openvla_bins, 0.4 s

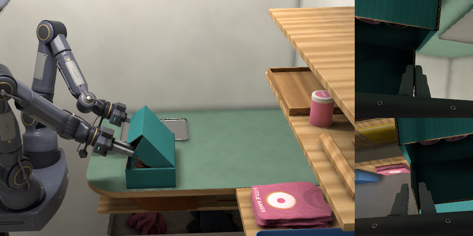R -164 115 1714, 91 37 18, 2 -48 88, 16. L -144 21 1935, 91 36 23, -8 -39 92, 2. Base. Camera 1000, -2 -90 -44

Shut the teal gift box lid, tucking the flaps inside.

108 119 98 113 99 133 130 128 128 127 128 128 128 0 128 128 128
